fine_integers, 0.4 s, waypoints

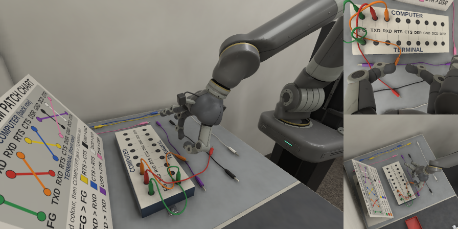R 605 82 897, 41 -13 -90, 8 -98 18, 22, tips 0 -24 158, 30 125 157, 0 22 160, -30 125 157. Base. Camera 766 479 1213, -26 -85 -46, -96 29 1
60472,8180,89654,29100,1695,6206,2203,0,-2376,15762,3034,12483,15677,0,2157,15983,-3034,12461,15653,0,0,0

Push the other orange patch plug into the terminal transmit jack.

61785,8388,83699,29056,2367,6736,2204,0,-2446,15726,3034,12454,15720,0,2171,15975,-3034,12404,15714,-2,0,-2
